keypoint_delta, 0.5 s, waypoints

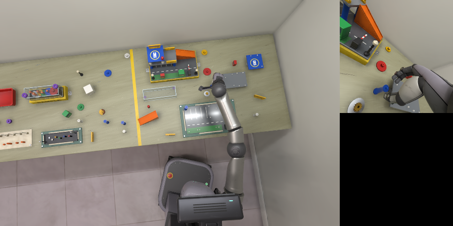R 245 1234 380, 0 100 0, 27 0 96, 33, tips 13 16 105, 20 62 105, 5 61 105, -8 34 55. Base. Camera 1319, 0 99 16, 100 0 0

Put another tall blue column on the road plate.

R499529497502500510498499493t500506500i500495500m500495500 B500500500
